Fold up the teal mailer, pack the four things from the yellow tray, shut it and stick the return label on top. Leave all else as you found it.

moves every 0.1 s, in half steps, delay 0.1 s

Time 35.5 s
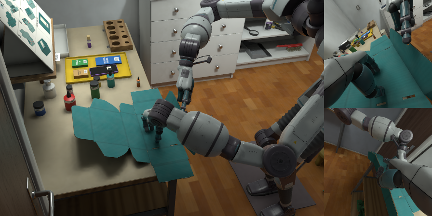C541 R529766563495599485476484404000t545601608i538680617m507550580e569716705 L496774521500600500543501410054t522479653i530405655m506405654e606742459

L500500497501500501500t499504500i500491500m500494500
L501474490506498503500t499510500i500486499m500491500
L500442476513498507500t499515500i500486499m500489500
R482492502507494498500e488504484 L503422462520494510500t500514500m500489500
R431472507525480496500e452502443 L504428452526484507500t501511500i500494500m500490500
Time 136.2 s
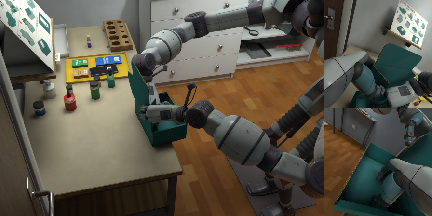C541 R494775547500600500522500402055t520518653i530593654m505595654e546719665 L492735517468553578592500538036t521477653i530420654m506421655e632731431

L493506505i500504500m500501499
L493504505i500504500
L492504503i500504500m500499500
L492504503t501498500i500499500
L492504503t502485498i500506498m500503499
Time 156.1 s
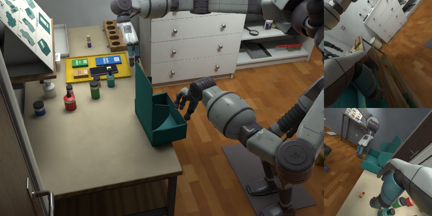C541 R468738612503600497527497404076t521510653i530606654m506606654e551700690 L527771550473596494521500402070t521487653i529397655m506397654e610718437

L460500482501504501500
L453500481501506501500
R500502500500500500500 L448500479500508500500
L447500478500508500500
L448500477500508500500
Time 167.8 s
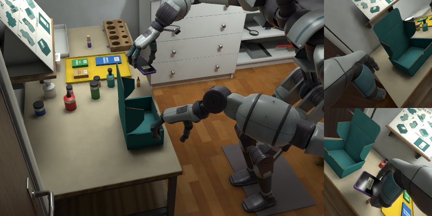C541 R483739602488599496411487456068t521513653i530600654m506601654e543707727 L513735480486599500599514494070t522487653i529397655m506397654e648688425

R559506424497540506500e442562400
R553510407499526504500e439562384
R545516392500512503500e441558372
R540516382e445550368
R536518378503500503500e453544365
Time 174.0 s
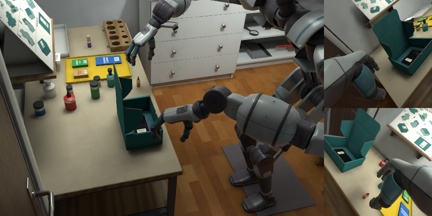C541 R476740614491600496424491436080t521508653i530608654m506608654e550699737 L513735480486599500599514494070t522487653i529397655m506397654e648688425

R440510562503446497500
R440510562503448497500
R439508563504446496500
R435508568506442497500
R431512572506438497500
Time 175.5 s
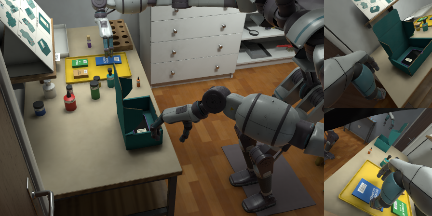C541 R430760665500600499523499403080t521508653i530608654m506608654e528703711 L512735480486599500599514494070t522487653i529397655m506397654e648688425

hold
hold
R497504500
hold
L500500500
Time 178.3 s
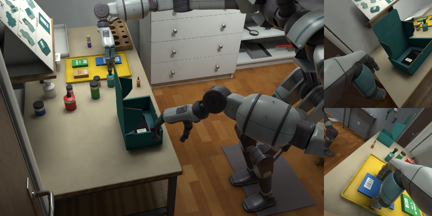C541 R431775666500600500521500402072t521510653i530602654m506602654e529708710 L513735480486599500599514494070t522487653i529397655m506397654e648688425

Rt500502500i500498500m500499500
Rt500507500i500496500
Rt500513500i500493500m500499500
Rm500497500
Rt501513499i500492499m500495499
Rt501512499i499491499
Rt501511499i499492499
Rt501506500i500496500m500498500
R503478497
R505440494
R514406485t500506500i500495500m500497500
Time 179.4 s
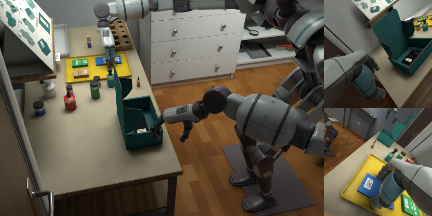C541 R432771665500600500521500402063t522516653i530598654m506600655e529706712 L512735480486599500599514494070t522487653i529397655m506397654e648688425

R526394472t500506500i500495500m500495500e514462535
R538396459499502499500t499500500i500499500m500499500e519462539
R530432468t499502500i500497500m500497500e512476525
R514478485t499504500i500495500m500495500e506496508
R500502497499500499500i500495500m500495500
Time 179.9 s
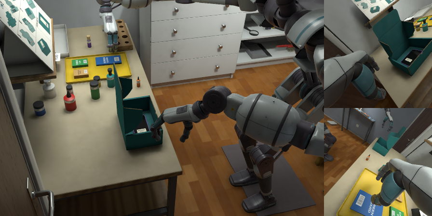C541 R438749658499600500520501402056t522520653i530594654m506597655e533699719 L513735480486599500599514494070t522487653i529397655m506397654e648688425

Rt500505500i500495500m500495500
Rt500505500i500495500m500495500
Rm500495500
Rt500505500i500495500m500495500
Rt500505500i500495500m500495500
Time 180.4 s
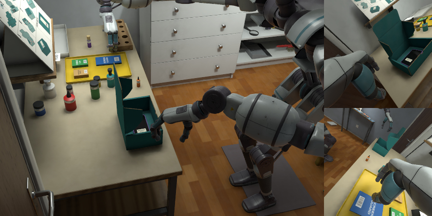C541 R438749658500600500520500402040t521527653i530586655m506588654e533699719 L513735480486599500599514494070t522487653i529397655m506397654e648688425

Rt500505500i500495500m500495500
Rt500505500i500495500m500495500
Rt500505500i500495500m500495500
Rt500505500i500495500m500495500
Rt500505500i500495500m500495500
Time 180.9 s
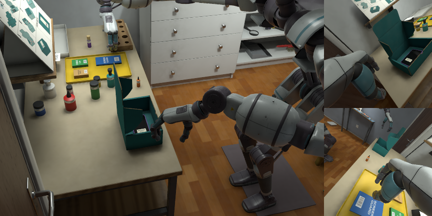C541 R438749658500600500520500402025t521534654i530578655m506580655e533699719 L513735480486599500599514494070t522487653i529397655m506397654e648688425

Rt500505500i500495500m500495500
Rt500506500i500495500m500495500
Rt500506500i500495500m500495500
Rt500506500i500495500m500495500
Rt500506500i500495500m500495500
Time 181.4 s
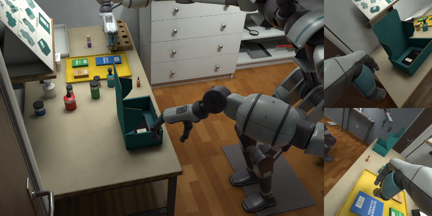C541 R438749658500600500520500402009t522542654i530570655m506573655e533699719 L513735480486599500599514494070t522487653i529397655m506397654e648688425

Rt500506500i500495500m500495500
R497504503t500497500i500506500m500504500
R492516509t500492500i500511500m500509500
R486526512t500488500i500514500m500512500
R484530515t500488500i500513500m500512500
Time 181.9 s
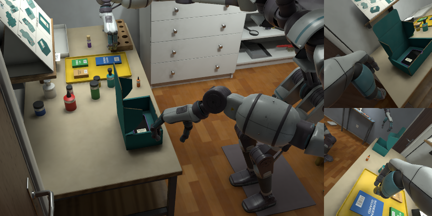C541 R437751659500600500520500402012t522542654i530574655m506575655e532700718 L513735480486599500599514494070t522487653i529397655m506397654e648688425

R484530515t500488500i500512500m500511500
R485528513501498501500t500488500i500512500m500511500
R485528513t500488500i500512500m500511500
R485528513t500488500i500511500m500512500
R485530513t500488500i500511500m500512500
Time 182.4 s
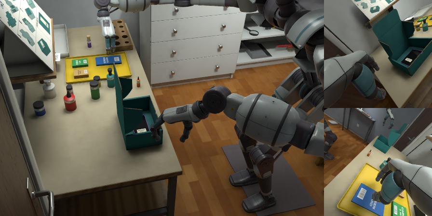C541 R433759663500600500521500402048t522524654i530593655m506592655e530703714 L513735480486599500599514494070t522487653i529397655m506397654e648688425

R486530512t500488500i500511500m500512500
R489530509500500500500t500488500i500511500m500511500
R495532506t500489500i500510500m500510500
R497532503
R499534501
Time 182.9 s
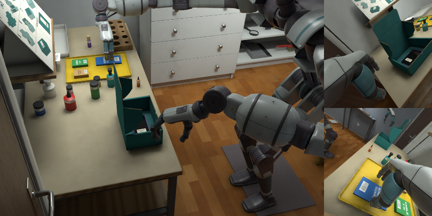C541 R430767665500600500521500402083t521507654i530609655m506609655e528706710 L513735480486599500599514494070t522487653i529397655m506397654e648688425

R500534500e497506494
R500534500
R500526500
R501514499
hold
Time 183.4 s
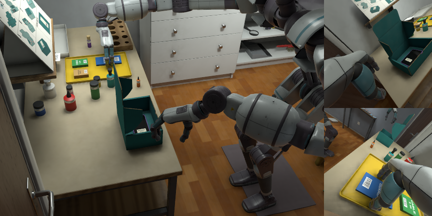C541 R430775665500600500521500402087t521504654i530611655m506611654e528708709 L513735480486599500599514494070t522487653i529397655m506397654e648688425

R500502500
hold
Ri500498500m500497500
Rt500502500i500496500m500495500
hold
Ri500496500m500495500
Rt500502500i500496500m500495500
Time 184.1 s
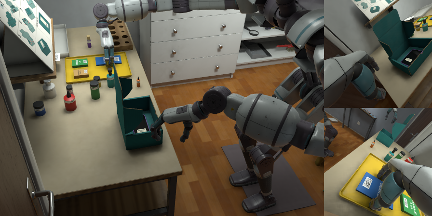C541 R430775665500600500521500402082t521505654i530608655m506607654e528708709 L513735480486599500599514494070t522487653i529397655m506397654e648688425

Rt500502500i500496500m500495500
Ri500496500m500495500
Rt500503500i500496500m500495500
Ri500496500m500495500
Ri500496500m500499500
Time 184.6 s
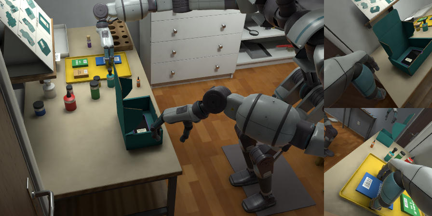C541 R430775665500600500521500402076t522507654i530604655m506601654e528708709 L513735480486599500599514494070t522487653i529397655m506397654e648688425

Rt500498500i500495500m500501500
Ri500495500
Ri500495500
Ri500495500
Rt500499500i500495500
Rt500502500i500499500m500499500
Rt500507500i500497500m500497500
Rt500512500i500494499m500496499
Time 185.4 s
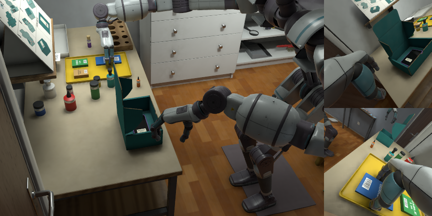C541 R430775665500600499521500402074t521505654i530598655m506601655e528708709 L513735480486599500599514494070t522487653i529397655m506397654e648688425

Ri500493499
Rt501512500i500490499m500495499
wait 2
R503462497
R508420491
R519392479
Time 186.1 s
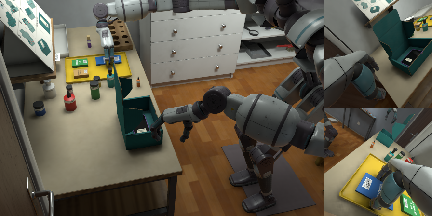C541 R430770665500600500521500402070t521508654i530597655m506598654e529705711 L512735480486599500599514494070t522487653i529397655m506397654e648688425

R534394466e514464538
R545398451500502500500e519466542
R554408441499508499500e524470544
R562432432496520499500
R566450428494534500500
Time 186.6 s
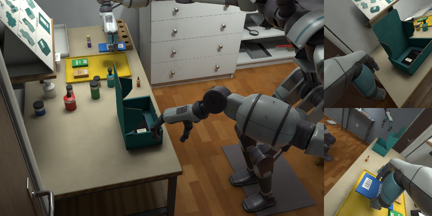C541 R440746655499600501518501402070t521508654i530597655m506598654e533698720 L513735480486599500599514494070t522487653i529397655m506397654e648688425

R572474425493550502500
R575488422492562503500
R573498423492564503500
R568498426492562503500e546480545
R564498431490558505500
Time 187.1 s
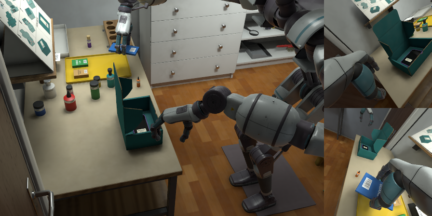C541 R458739635497600499473498404070t521508654i530597655m506598654e547695735 L513735480486599500599514494070t522487653i529397655m506397654e648688425

R562498432490554505500
R561500434492552503500
R561500434492554503500
R560500432493554505500
R564498428494556503500
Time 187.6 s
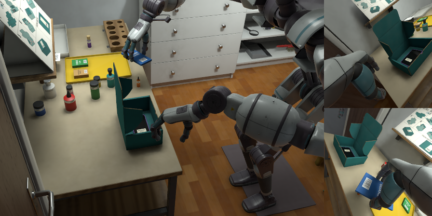C541 R473739617492600496430491429070t521508654i530597655m506598654e551694739 L513735480486599500599514494070t522487653i529397655m506397654e648688425

R567498418494560503500
R568502408496554504500
R564506398497542506500
R555512390499526504500
R549516382502512504500e431562366
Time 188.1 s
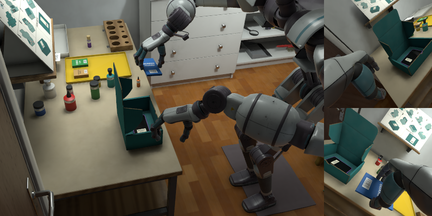C541 R490738595486599495406486470070t521508654i530597655m506598654e537709720 L513735480486599500599514494070t522487653i529397655m506397654e648688425

R543518377e438552364
R534518374502500504500e448542359
R527518373e457536360
R522516373e465528361
R505514379501500499500e474520372
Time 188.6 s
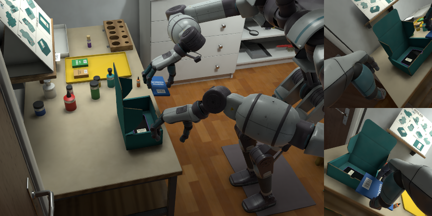C541 R500743560483598496405483475070t521508654i530597655m506598654e520724677 L513735480486599500599514494070t522487653i529397655m506397654e648688425

R480518392501500496500e481510393
R445518412501500493500e487500420
R415524430501498490500e489494444
R419520455500498492500e493492466
R455510481
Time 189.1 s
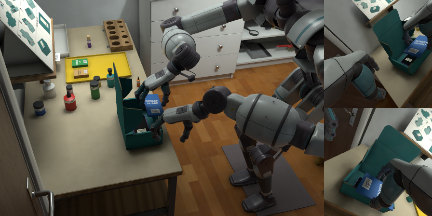C541 R491748537489599498404488475070t522508654i530597655m506598654e516724658 L513735480486599500599514494070t522487653i529397655m506397654e648688425

R489500498
hold
hold
hold
hold
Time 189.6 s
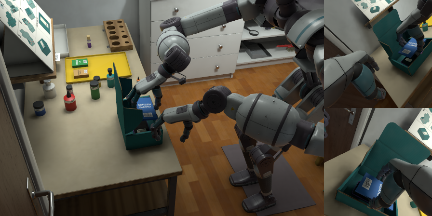C541 R486749535490599497404490475070t521508654i530597655m506598654e516724656 L513735480486599500599514494070t522487653i529397655m506397654e648688425

R497502500
hold
hold
hold
R487526499503500494500
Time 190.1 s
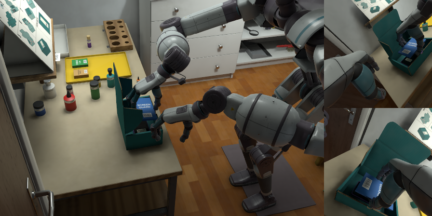C541 R486749535490599497404490474070t521508654i530597655m506598654e516724656 L513735480486599500599514494070t522487653i529397655m506397654e648688425

R476552497505498488500
R474566495504498487500
R480564495502498491500e508516500
R489560498501498493500e509516502
R494552500e509516502
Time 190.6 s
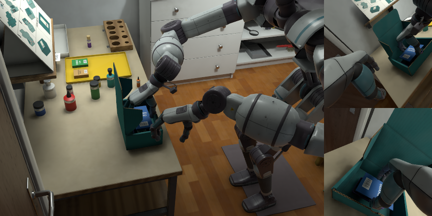C541 R481763534499600500404499473070t522508654i530597655m506598654e518728655 L512735480486599500599514494070t522487653i529397655m506397654e648688425

R497544500
R497534500
R500520500
hold
hold
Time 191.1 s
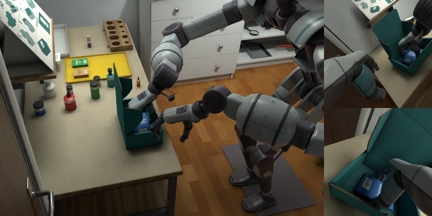C541 R481772534500600500404500472070t521508654i530597655m506598654e520731656 L512735480486599500599514494070t522487653i529397655m506397654e648688425

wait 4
R500498500
hold
hold
hold
Rt500506500i500496500m500499500
Rt499500500i500499500m500499500
Rt500499500i500501500m500501500
hold
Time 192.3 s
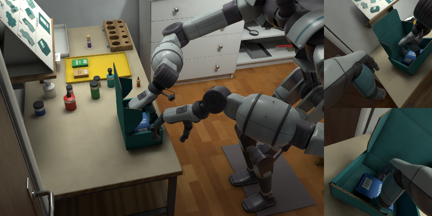C541 R481772534500600500404500473073t521506653i530598655m506599654e520731656 L513735480486599500599514494070t522487653i529397655m506397654e648688425

Rt501500500i500501500m500502500
Rt500499500i500501500
Rt500497500i500504500m500503500
Ri500503500m500503500
Rt500498500i500504500m500505500
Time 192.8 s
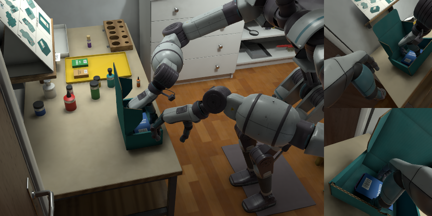C541 R481772534500600500404500473078t521503654i530602655m506602654e520731656 L513735480486599500599514494070t522487653i529397655m506397654e648688425

Rt500501500i500503500m500505500
Rt500501500m500505500
Rm500505500
R500478500t500499500
R503436503500500503500
R514400505499500507500t500498500e479462502
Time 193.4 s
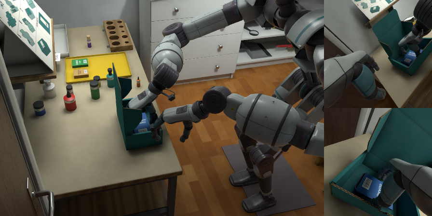C541 R481769534499600500404499473080t521505654i530604655m506606654e519730656 L512735480486599500599514494070t522487653i529397655m506397654e648688425

R532388510496500513500i500504500m500503500e479458508
R556402522496500516500t500503500m500501500e487470518
R584428536496500516500e498486528
R589458560496500513500m500499500e506500549
R571478585498500509500t500501500i500498500m500498500e513502574
